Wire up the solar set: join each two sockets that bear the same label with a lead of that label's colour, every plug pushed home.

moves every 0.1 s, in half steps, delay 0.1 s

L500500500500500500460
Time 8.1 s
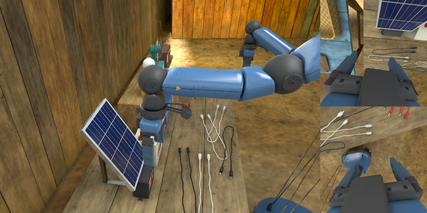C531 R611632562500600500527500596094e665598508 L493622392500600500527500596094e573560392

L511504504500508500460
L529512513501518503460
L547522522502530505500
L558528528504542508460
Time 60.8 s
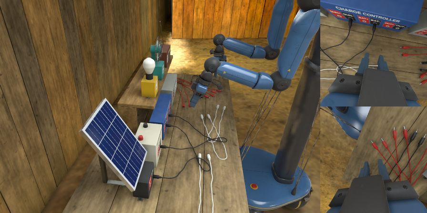C531 R592668629506599490416500446027e666623619 L538662530466594506517500599028e636622515

R502528460490448492500
R504532472489454490500
R504534484491464490500
R503528492493480491500
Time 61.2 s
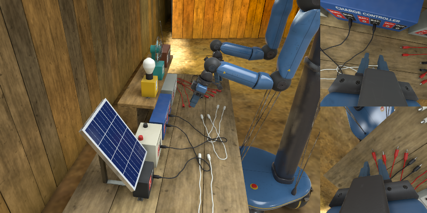C531 R593674621517598488441500419027e663623619 L538663530466594506517500599028e636622515

R501520496494494493500
R503510499
R500502500
R500500500
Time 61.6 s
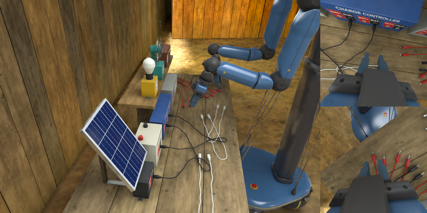C531 R593678621522597486446500416027e660623620 L538663530466594506517500599028e636622515

hold
hold
R503516499501500498500
R503534497
R503540499
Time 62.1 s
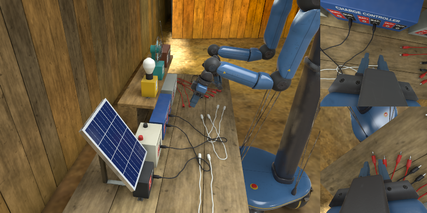C531 R593681620522596486446500416027e660623620 L538663530466594506517500599028e636622515

R503538499502500501500
R501532498
R500522500
R499510502
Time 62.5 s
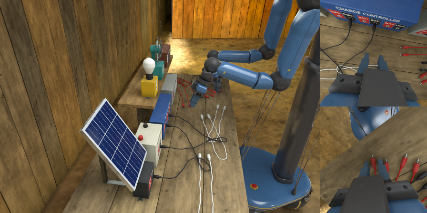C531 R594689620522597487446501416027e660623620 L538663530466594506517500599028e636622515

hold
hold
R500500500500500500472
hold
hold
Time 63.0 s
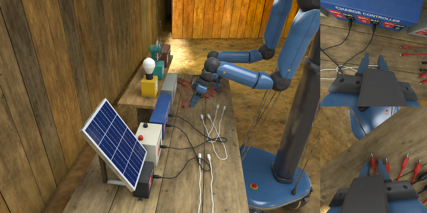C531 R594690620522597487446501416025e659623620 L538663530466594506517500599028e636622515

hold
hold
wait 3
R500476500499506502500
R499454497499512502500
